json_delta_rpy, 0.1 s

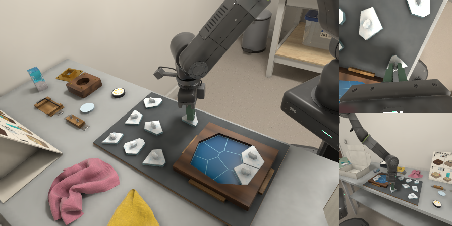R 496 -189 836, 0 0 -100, -66 -75 0, 11. Base. Camera 787 331 1386, -29 -68 -67, -88 47 -10

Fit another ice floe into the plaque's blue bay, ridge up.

{"arm": {"position": {"x": 0.1, "y": -0.3, "z": 5.1}, "grip": 0.00}}
